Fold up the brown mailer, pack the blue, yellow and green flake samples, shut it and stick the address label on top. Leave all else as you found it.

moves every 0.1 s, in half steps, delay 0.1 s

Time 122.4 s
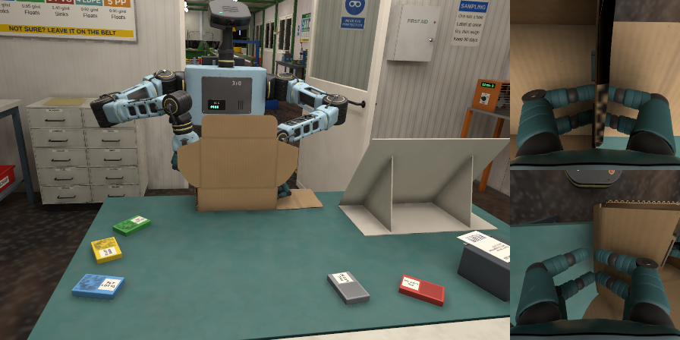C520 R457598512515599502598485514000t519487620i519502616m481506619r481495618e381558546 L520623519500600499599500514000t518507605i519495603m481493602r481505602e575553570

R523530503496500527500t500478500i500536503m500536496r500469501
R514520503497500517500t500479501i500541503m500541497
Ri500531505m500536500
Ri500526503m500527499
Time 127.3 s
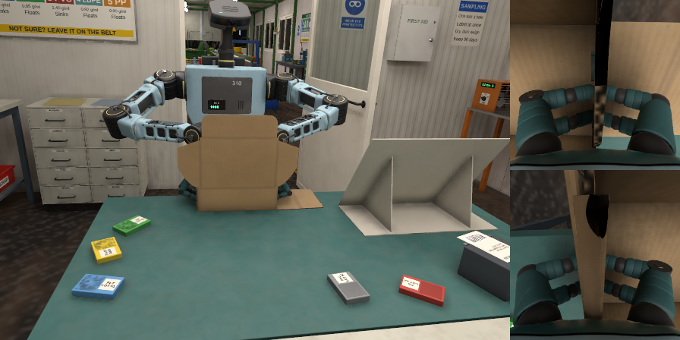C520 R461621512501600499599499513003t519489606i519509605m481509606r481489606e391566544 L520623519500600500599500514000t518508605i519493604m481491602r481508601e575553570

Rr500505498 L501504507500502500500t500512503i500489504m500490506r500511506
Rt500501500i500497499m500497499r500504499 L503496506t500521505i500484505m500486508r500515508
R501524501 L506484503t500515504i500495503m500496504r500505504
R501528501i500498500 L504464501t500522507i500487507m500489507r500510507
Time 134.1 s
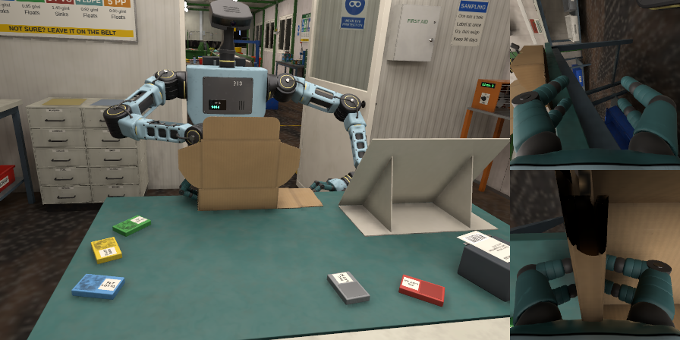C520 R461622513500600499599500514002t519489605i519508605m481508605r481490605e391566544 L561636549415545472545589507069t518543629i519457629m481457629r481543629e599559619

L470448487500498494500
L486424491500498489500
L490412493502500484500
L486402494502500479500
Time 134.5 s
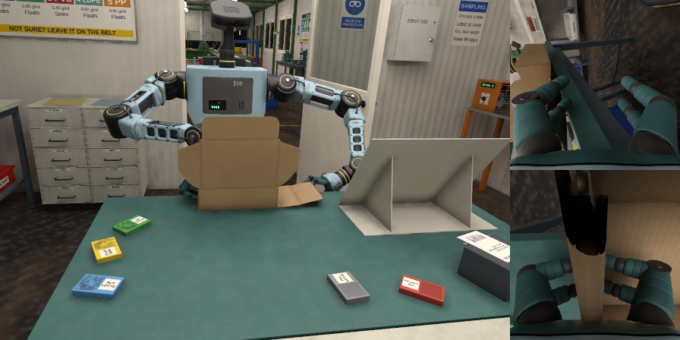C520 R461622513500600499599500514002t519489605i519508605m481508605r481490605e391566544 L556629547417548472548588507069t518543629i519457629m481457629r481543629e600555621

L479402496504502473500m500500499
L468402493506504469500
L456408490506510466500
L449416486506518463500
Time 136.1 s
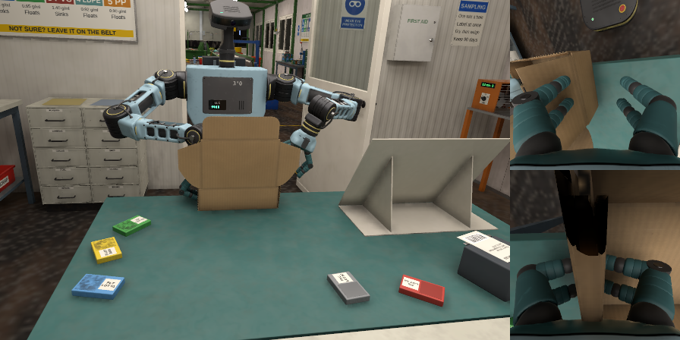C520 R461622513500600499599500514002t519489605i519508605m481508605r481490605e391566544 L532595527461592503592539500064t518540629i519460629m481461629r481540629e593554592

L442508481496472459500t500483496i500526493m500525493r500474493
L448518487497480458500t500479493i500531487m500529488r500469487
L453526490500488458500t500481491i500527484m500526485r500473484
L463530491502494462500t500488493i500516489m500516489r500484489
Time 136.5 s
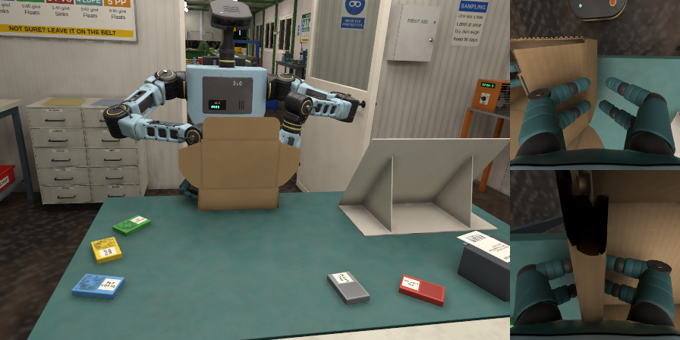C520 R461622513500600499599500514002t519489605i519508605m481508605r481490605e391566544 L525596525478598499597522513019t518522624i519486623m481486623r481514623e587553581

L470532493503498466500t500514493i500476495m500476491r500521494
L480526497503500475500t500521500i500467505m500461496r500531501
L487516499t500522501i500462504m500458497r500530503
Li500472504m500465499r500517503
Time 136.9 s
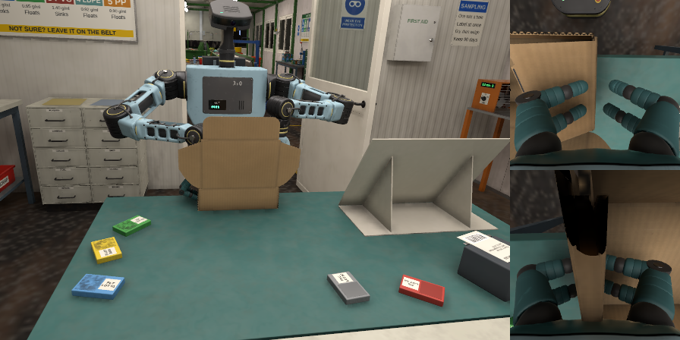C520 R461622513500600499599500514002t519489605i519508605m481508605r481490605e391566544 L521600524497600499599503515024t518525617i519484614m481481613r481519616e580553573

Li500476502m500479499
Li500483501m500492502
Li500486501m500496502
Lm500498501
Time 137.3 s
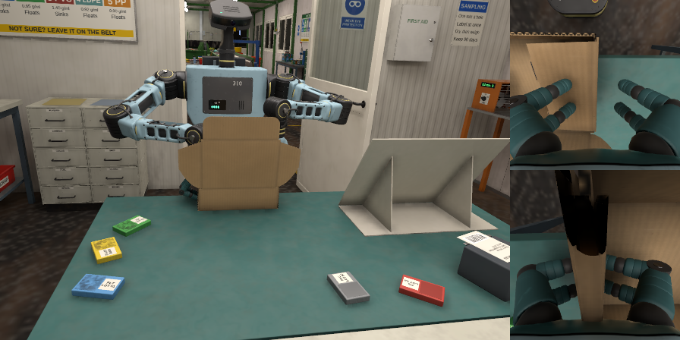C520 R461622513500600499599500514002t519489605i519508605m481508605r481490605e391566544 L520601524500600500599500515057t518537619i519463619m481465618r481536619e579553572

Lm500499501
hold
L497504500t500492494i500503495m500508494r500493494
L494510497500500503500i500507494
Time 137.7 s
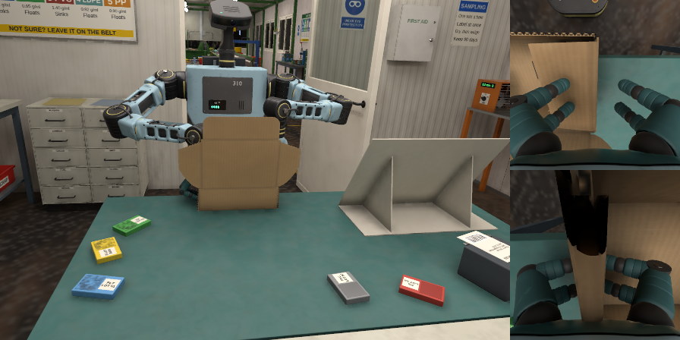C520 R461622513500600499599500514002t519489605i519508605m481508605r481490605e391566544 L520601524500600500599500515060t518537619i519461620m481463619r481536619e578553572

L492516497500500506500i500508494r500493494
L490522496500500508500t500497497i500506495m500504497e506504506
L489526494499500510500t500498499i500503500m500503499r500497499
L489526494499500510500t500494497i500509497m500509496r500491496
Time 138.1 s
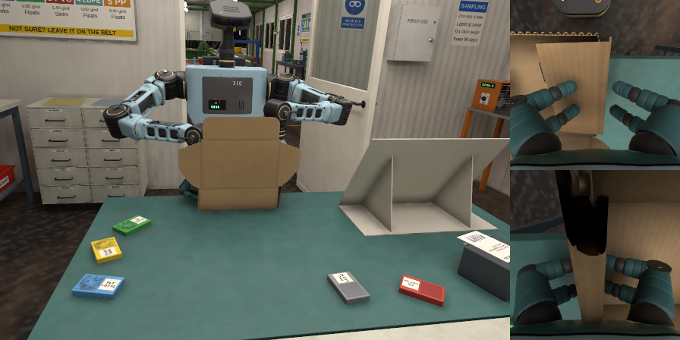C520 R461622513500600499599500514002t519489605i519508605m481508605r481490605e391566544 L519603523497600500599503515041t518528613i519471613m481471613r481528612e579554573

L487526496499500510500t500490495i500514494m500514493r500485493
L490530496t500487492i500520488m500519488r500481488
L492534497t500494497i500511495m500509495r500490495
L492534497500500500500t500494498i500506496m500505498r500493497
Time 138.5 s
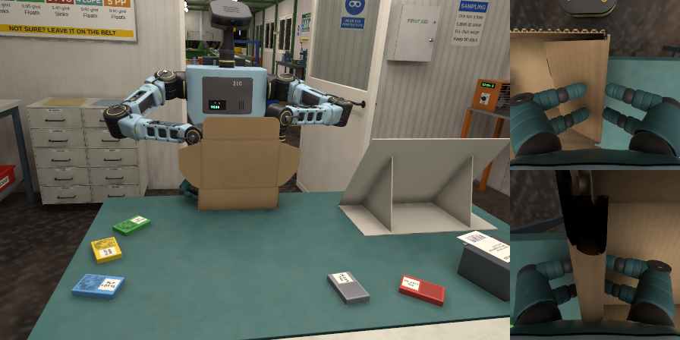C520 R461622513500600499599500514002t519489605i519508605m481508605r481490605e391566544 L518607523492600499598508515016t518518607i519485606m481487604r481516606e579555573

L489540497t500497499i500499501m500499502r500497500
L489548497501500496500t500499500m500499502r500499501
L489554497501500493500t500502500m500498502r500501501
L490554499503500492500t500504500i500496501m500497502r500503501
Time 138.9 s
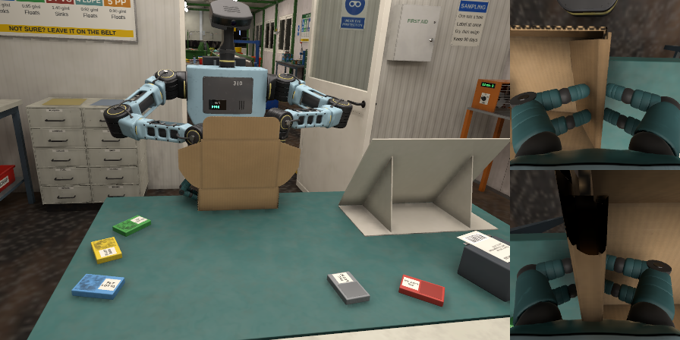C520 R461622513500600499599500514002t519489605i519508605m481508605r481490605e391566544 L518609523492600498598508515014t518517607i519486605m481488603r481517605e579556574

L494548500503500489500t500503500i500495500m500496501r500503500
L496544501503502489500i500496500m500497501
L500538500501500490500t500499501i500501502m500499504r500498501
L501528501501500493500t500492496i500512495m500510497r500488495
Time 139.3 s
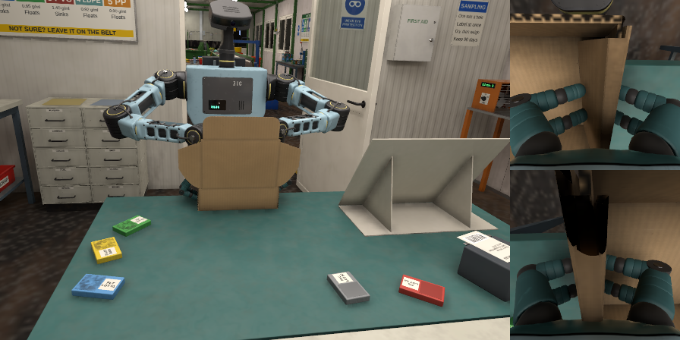C520 R461622513500600499599500514002t519489605i519508605m481508606r481490605e391566544 L518617522497600499599503515024t518522607i519482605m481483604r481522606e577559572

L504518501t500486491i500519487m500518489r500480487
R496528504 Lt500485489i500520485m500520485r500479484
L506512500i500517487m500517487
L500508500t500490491i500510494m500510494r500485489
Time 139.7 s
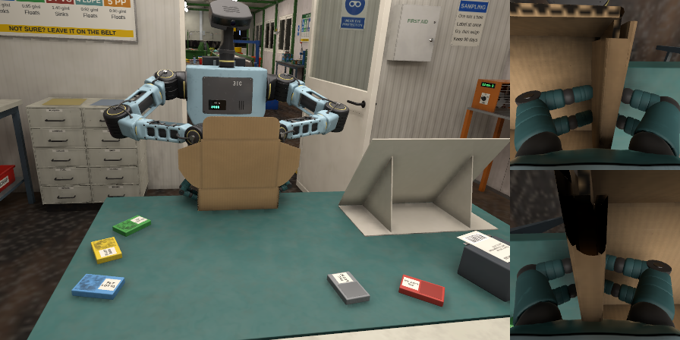C520 R461622513500600499599500514002t519489605i519508605m481508605r481490605e391566544 L519620523500600500599500516004t518514606i519495600m481494600r481513603e576560572

L500504500t500488491i500509497m500511495r500483490
L503506500
L503506500i500510496m500511494
Li500511494m500512491
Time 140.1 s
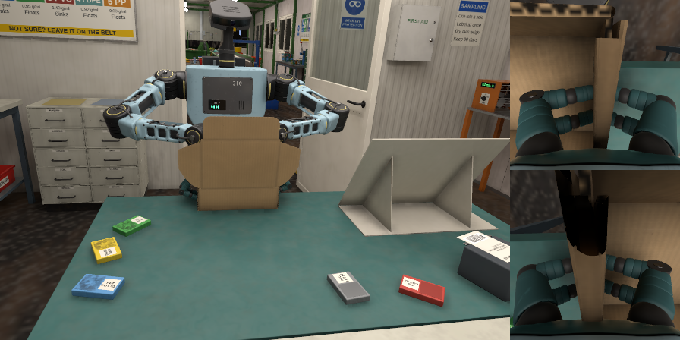C520 R461622513500600499599500514002t519489605i519508605m481508605r481490605e391566544 L520620523500600500599500516003t519513606i519494602m481494602r481512604e577560573

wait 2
L501514501t500492493i500508497m500510494r500487492
L501520501t500494495i500504500m500506497r500491495
L501528501t500496497i500502502m500504499r500493497
L501534501t500497498i500502500m500503500r500494498
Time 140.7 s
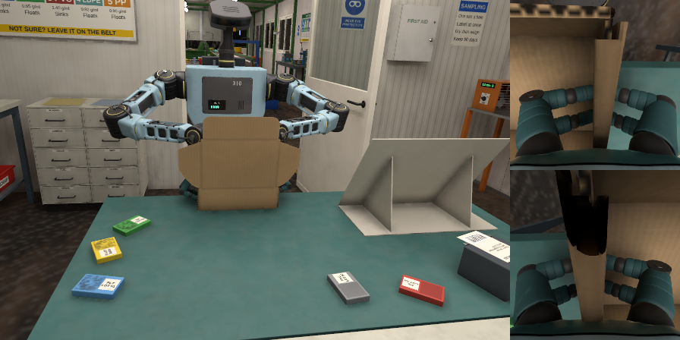C520 R461622513500600499599500514002t519489605i519508605m481508606r481490605e391566544 L520620523500600499599500516003t519513606i519494602m481493602r481512604e577560573

L501540501t500498499i500502501m500502501r500496499
L501544501t500499499i500501501m500501502r500497500
Lt500499500m500501502r500497501
Lt500499500i500501501r500498501
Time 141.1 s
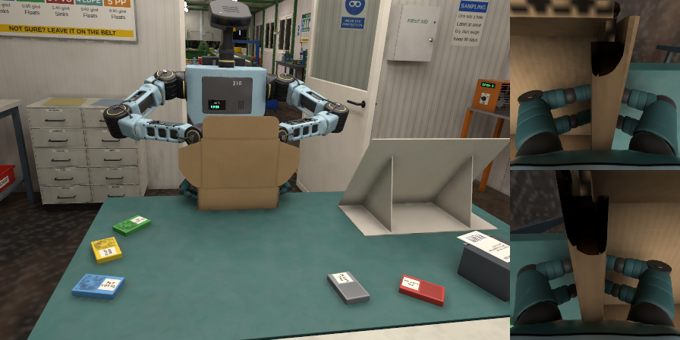C520 R461622513500600499599500514002t519489605i519508605m481508606r481490605e391566544 L520622523500600499599500516004t519513606i519492603m481492603r481512604e577561573

Lm500501501
Li500500502m500501501r500498501
Lt500499500
hold
Rt500508495i500488490m500488490r500514490 Lt500500501m500501500r500499500
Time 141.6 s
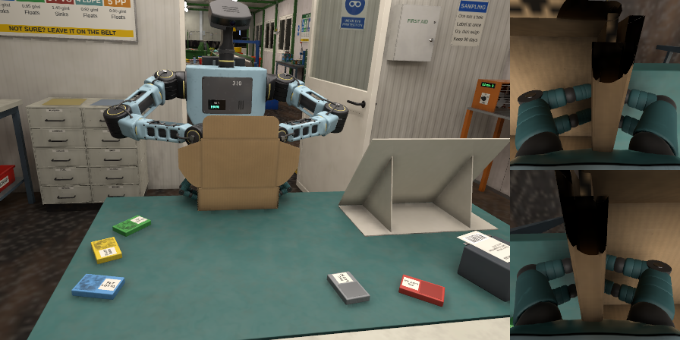C520 R461622513500600499599500514002t519489605i519508605m481508606r481490605e391566544 L520622523500600499599500515006t519513606i519491606m481491605r481513606e577561573

R497522503t500503498i500495497m500495497r500505497 L501522499t500499500i500500499m500501500
R499516501500498500500t500499500i500501500m500501500r500499500 L501518499t500501500i500499500m500499500r500501500
R499510501t500497500i500503500m500503500r500497500 L503512500t500503500i500497500m500497500r500503500
R500498500500498500500t500499500i500500499m500500499r500499500 L503508500t500504500i500496500m500496500r500504500
R500466503t500498500i500502500m500502500r500498500 L503502500
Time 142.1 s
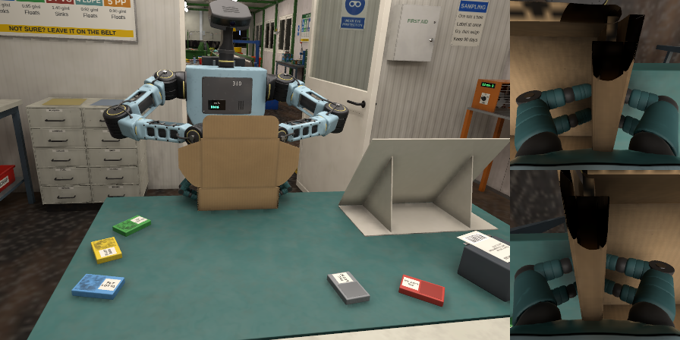C520 R461622514500600499599500515008t519487606i519511606m481511606r481487606e391566544 L520622523500600499599500515010t519516607i519490606m481490605r481515606e577561573

R501428504t500491501i500511501m500511501r500491501 L503494503i500494501m500494501r500501501
R500394506t500490502i500515502m500516502r500487503 L501476507t500501501i500494502m500494502r500501502
R501382510t500495502i500511502m500509502r500493503e499450484 L500454514t500502502i500496503m500496503r500503503
R517388514t500489508i500514508m500513508r500488509 L498430521t500500501i500501501m500500501r500500501
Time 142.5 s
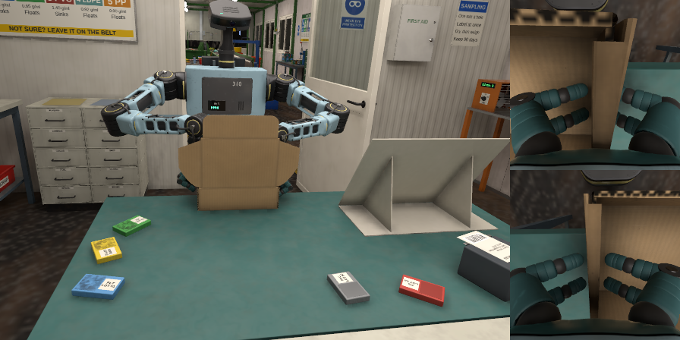C520 R461612514500600499599500515026t519479608i519521608m481522608r481479607e391563543 L520621523500600500599500515018t519518607i519484607m481484606r481517607e577561573

R539404520497500500500t500485514i500513514m500513514r500487514 L496416524t500501501i500498502m500498502r500501502
R578430525496500499500i500512513m500513513r500486513 L498406521t500498499i500502499m500502499r500497499e511462500
R606456528493500499500t500492504i500507505m500508505r500492505 L501406518499500504500t500496501i500504501m500503502r500496501e516460504
R610484523t500491510i500511512m500511512r500489512 L515418510496500516500i500504501m500504501r500496501
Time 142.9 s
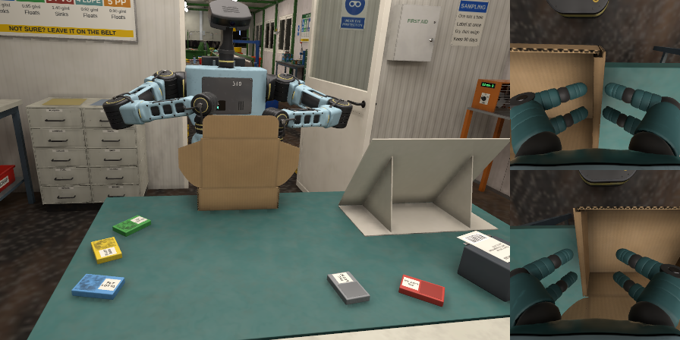C520 R468598516501600498599500515055t519464621i519535621m481535620r481465621e394557540 L519608526500600499599501515018t519518608i519484608m481484608r481517608e579556574

R596504515494500500500t500492510r500491510 L527436502493498527500t500496501i500504501m500504501r500496501
R562522500 L540454495487498538500t500495500i500504500m500505500r500495500
R534536486t500498503 L545468489484496544500t500495500i500504500r500495500
R513548476 L550474485483496548500t500497498i500504497m500504497r500495497
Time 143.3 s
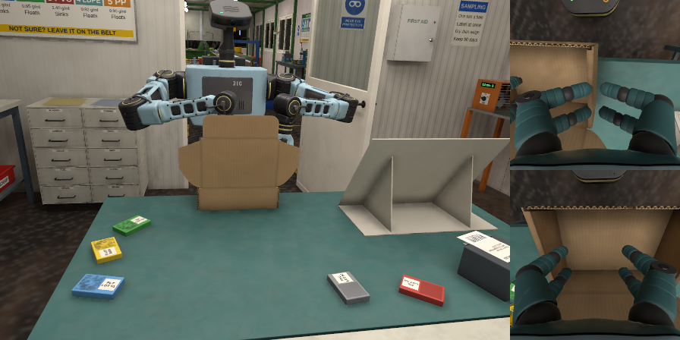C520 R481597518500600496599500515073t518455630i519545630m481545630r481455630e408556537 L522599526489599496598512516009t519513609i519488609m481488609r481513609e585552579

R503552472 L551478483481496549500t500493495i500511493m500511493r500489493
R499554470 L551480483481496549500t500498499i500503499m500503499r500497499
R499554470 L551480483480494551500t500496498i500505497m500505497r500495497
R499554470 L551480483481494552500t500502503i500496504m500497503r500503503
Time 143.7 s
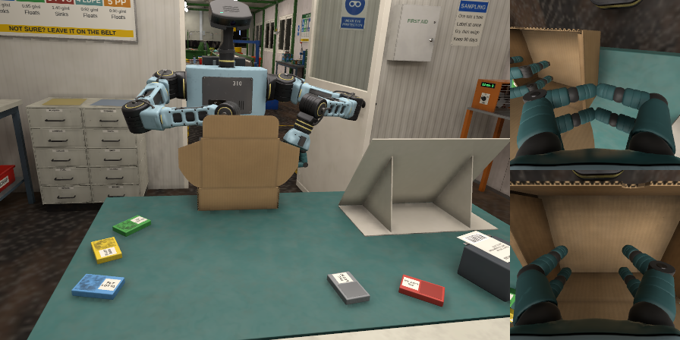C520 R483606513500600495599500515074t518455631i519545631m481545631r481455631e410559537 L530594523461591486590541515000t519508607i519494606m481494606r481507607e594553592

R499554470 L552480482481494552500
R499552476 L550480476483494551500
R499548479 L544482468483494551500i500498501
R499544487 L534484455483494551500
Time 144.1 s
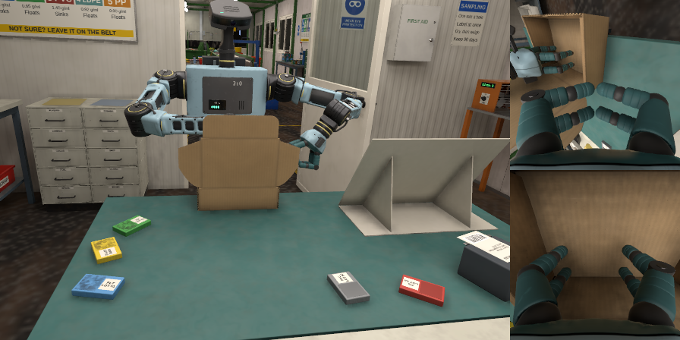C520 R484614509500600495599500515074t518455631i519545631m481545631r481455631e411562538 L538591520438575477575565513002t519509609i519491609m481491609r481509609e598553604

R497540494 L526488441484496552500
R496530499 L516492428486496551500
L503498418488496548500e471546447
L482500428493496538500e472538449
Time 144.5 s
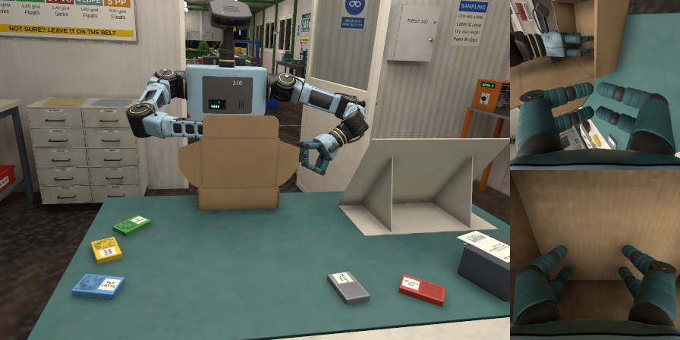C520 R484616508501600495599500515074t519454631i519545630m481545631r481455631e412563538 L542588511421554470554584508002t519510609i519491609m481491609r481509609e597557604

L459500447496496524500
R496528499496500499500t500501501 L442500470
L434498490499498504500
L442500518
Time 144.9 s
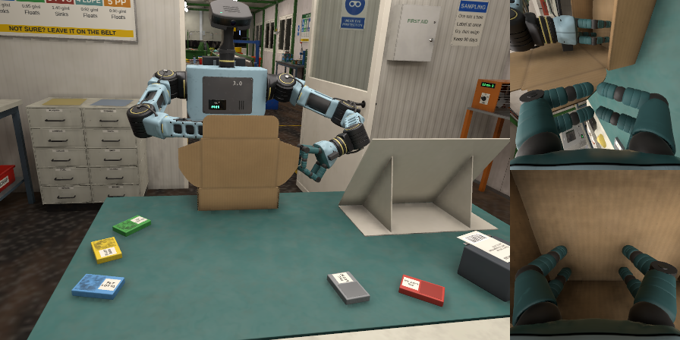C520 R484617508500600496599500516074t519454630i519545630m481545631r481455631e412563538 L536588503415542468542590506002t519510609i519491609m481491609r481509609e593562597

Rt500502501i500501502 L452500545
L459500563
L457500570
Rt499502502 L446500562
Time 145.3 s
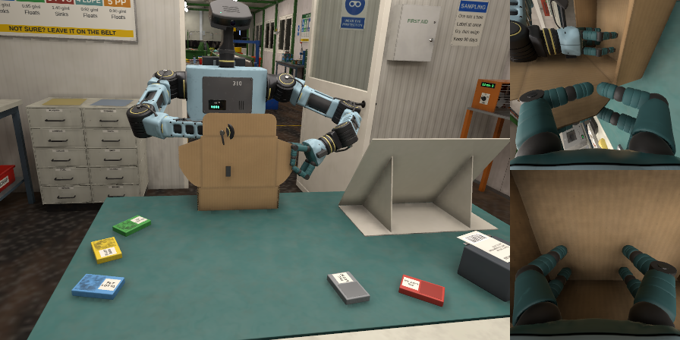C520 R484616508501600496599500516074t519454630i519545631m481545631r481455631e412563538 L529588510415542467542591506002t519510609i519491609m481491609r481509609e595562600

L433500549m500499501
Ri500501502 L421500531m500498501
L415500511e493502479
L417500487m500497502
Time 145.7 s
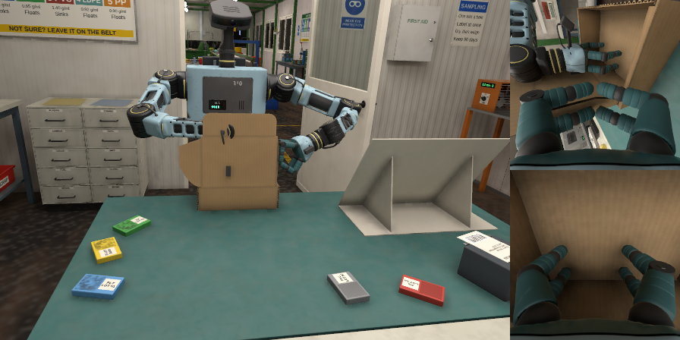C520 R484616508501600496599500516074t519454631i519545631m481545631r481455631e412563538 L519588517415542467542591506002t519510609i519491609m481492608r481509609e596561605

L421500466
Rt499503501 L435500446
L450500435m500497503
Rt500502500i500497500m500496500r500504500 L465502436500500500500m500497503
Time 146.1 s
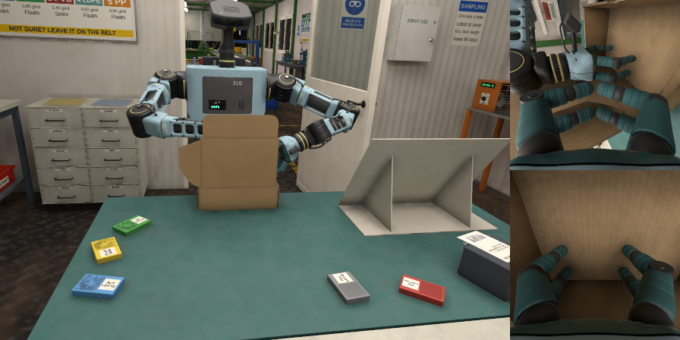C520 R484616508501600496599500515074t519455632i519545632m481545631r481455631e412563538 L508588513415541468542591506002t519510609i519491609m481491608r481509609e593563598

Rt500506500i500491500m500490500r500510500 L479502442
Rt500508500i500487500m500487500r500513500 L489502452
Rt500507500i500490500m500493500r500507500 L497500466
Rt500506501i500492501m500501500r500501500 L506500503
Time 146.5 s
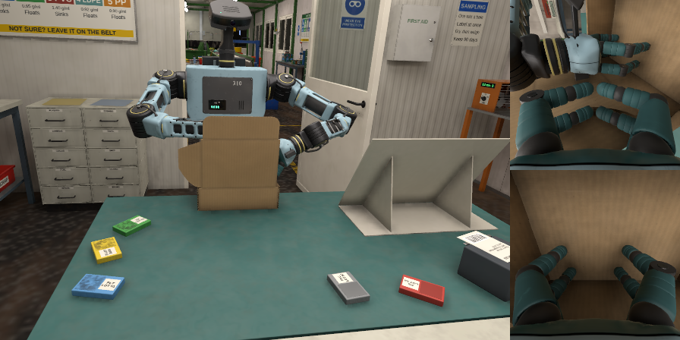C520 R484616508501600496599500516074t519454631i519545631m481535631r481464631e412563538 L505588504415541468541591506002t519510609i519491609m481490610r481509609e588565589

Rt500505501i500494501m500505500r500496500 L514502540
Rt500504501i500495501m500506500r500494500 L521502569m500501499
Rt500503501i500496501m500505500r500494500 L525502579501500496500
Ri500497501m500504500r500495500 L533502574503502486500m500502498e541462564
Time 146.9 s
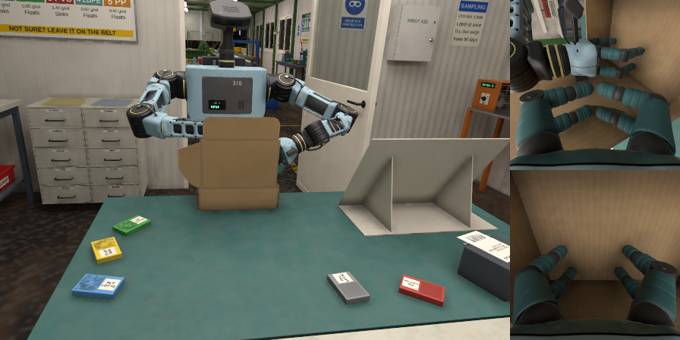C520 R484617508501600496599500516074t519454630i519545630m481538631r481463631e412563538 L507588508415541467542591506002t519510609i519491609m481489611r481509609e590565593

Rt500502501m500503500 L542502562504502476500e536452554
Ri500498501m500503500r500497500 L552504550507502468500m500501499
L559504540507502462500
L565506534509502458500
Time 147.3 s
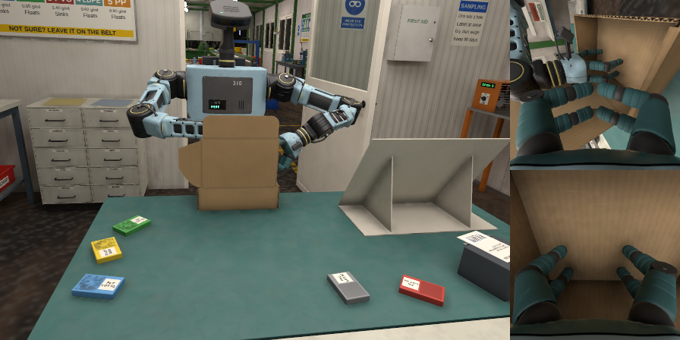C520 R484617508501600496599500516074t519454630i519545630m481542631r481458631e412563538 L514588520421552468552585508002t519510609i519491609m481491609r481509609e596559602

L563504530509502458500
Ri500499501 L548504520507502468500m500500501
Rm500501500 L528502511
hold
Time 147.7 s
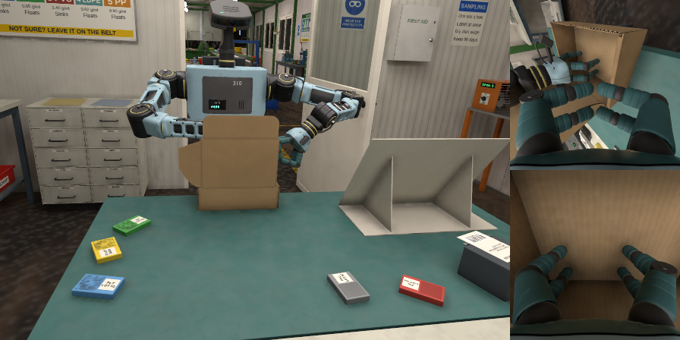C520 R484617508501600496599500516074t519454630i519545630m481543631r481457631e412563538 L523589524431566470567574510002t519510609i519491609m481491609r481509609e599553606

L503502500501500496500
Rr500499500
hold
R496526499t500501501
R496514499i500500501m500502500r500498500
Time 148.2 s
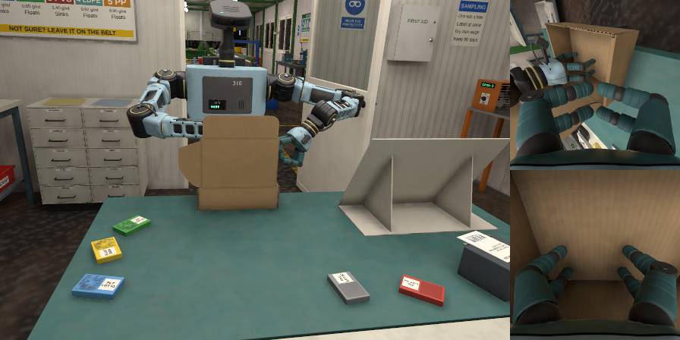C520 R484617508500600496599500516074t519454630i519545630m481543631r481456631e412563538 L524589525434569471570571510002t519510609i519491609m481491610r481509609e599552606

R496500499t500499501i500502501m500504500r500496500
R496478501t500497501i500503501m500505500r500495500
R496456504i500504501 L494500500500500497500t500506500i500494500m500494500r500506500
R496432510t499497500 L487498507504502484500t500516501i500483501m500483501r500517501
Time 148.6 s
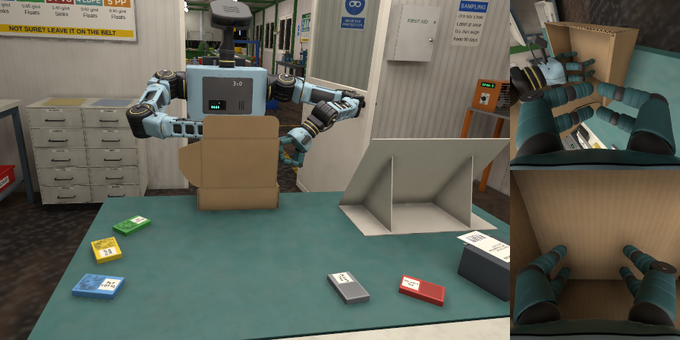C520 R484616507500600495599500516078t519453631i519547631m481547631r481453631e412563538 L525590524434569471570571511003t519510609i519490609m481491610r481509609e599552606

R494420514t499504498i500494496m500495497r500505497 L480496517509504469500t500517503i500482503m500482503r500518503
R491412517t500511488i500487487m500488487r500512487 L474496520513504459500
R484408515t500508493i500494495m500494495r500506495e486460491 L470496518514504452500
R472416514501500493500t500506491i500494491m500494491r500506491 L470496515514502449500
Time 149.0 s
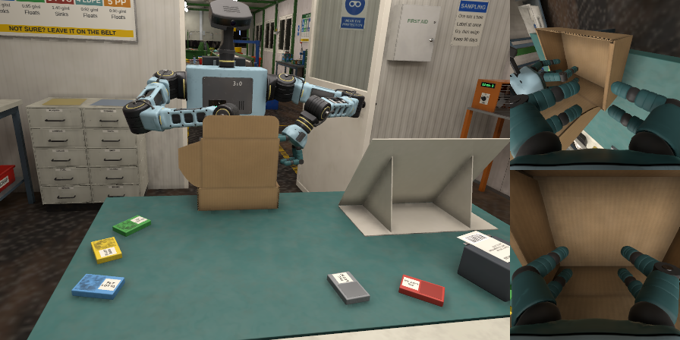C520 R483604509501600494599500515064t519460625i519540625m481540625r481460625e410559537 L522589526444579476579560512037t519527612i519473612m481474612r481526612e598552603

R460428508501500487500t500506493i500494493m500495493r500506493 L467498515513504448500t500508505i500491506m500491506r500509506e464484412
R446452502502502476500t500506493m500494493r500506493 L459500512513504448500t500510510i500488512m500488511r500512512
R436472495502502467500t500507494i500494494m500494494r500506494 L446504505516504448500m500489510r500511510
R429486491502502462500t500506495i500494494m500494494r500506494 L421512488516502448500t500506506i500494506
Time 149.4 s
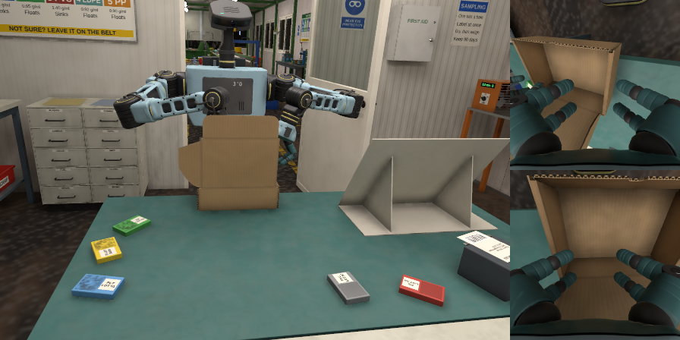C520 R479594510507600494599494515052t519466617i519534618m481535619r481465618e404555537 L518590528464591482591539514051t519534617i519466617m481466618r481534617e593550590

R428492487502502459500t500505496i500495495m500494495r500505495 L400520472517502449500t500505506i500495507m500495507r500505507
R428496487502502459500t500504497i500496496m500496496r500504496 L393528463514502455500t500504508i500494508m500494508r500506508
R428496487502502459500t500503497i500497497m500497497r500503497 L401530463512502460500t500505507
R429496488500504458500i500497497m500497497r500503497 L432532468507500473500
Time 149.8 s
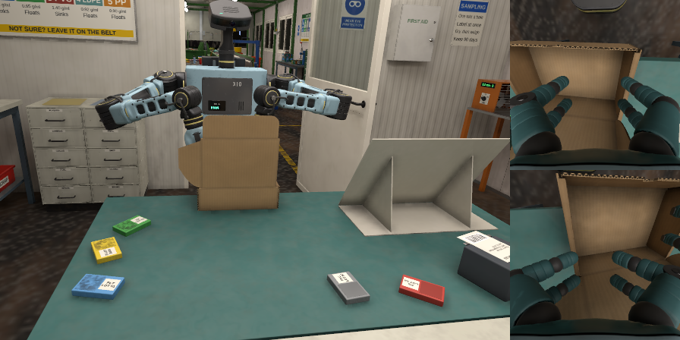C520 R469592508527596495595474514039t519473612i519528612m481528613r481472613e387558544 L506592525489599492598512515068t519542627i519457627m481457627r481543627e577548570

R431494490500504458500t500503498i500497498r500503498 L465534476
R431496490500504458500t500504499i500496499m500497498r500503498 L490536482r500500501
R434496490500502458500t500504499i500496499m500496499r500504499 L503536483
R432496488500502458500t500505499i500496499m500496499r500504499e433492572 L507534482
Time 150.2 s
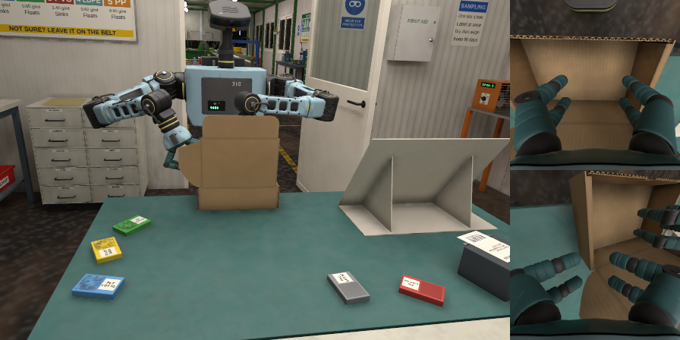C520 R457591506550586494586450512030t519477609i519524610m481525609r481475610e372560554 L498598520501600495599500515074t519545631i519455631m481454631r481546631e564549561

R435496485500502458500t500505500i500495500m500495500r500505500e442486566 L507534482
R439496481502504459500t500505500i500495500m500495500r500505500 L507534482
R449498474502504459500t500505500i500495500m500495500r500505500 L507534482
R465496464502504459500t500505500i500495500m500495500r500505500 L507534482
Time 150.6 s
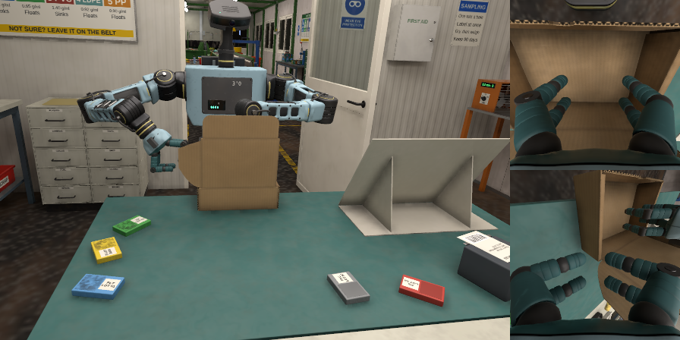C520 R448590504566575494575435511020t519482609i519519609m481520609r481480609e362559565 L499603517501600495599500515074t519545631i519455631m481454631r481546631e563551561

R480496455502504459500t500505500i500495500m500495500r500505500 L507534482
R495496443503504458500t500505500i500495500m500495500r500505500 L509534483
R507498439503502458500i500495500m500495500r500505500 L507534484
R519498442503502463500i500496500m500495500r500505500 L506534483
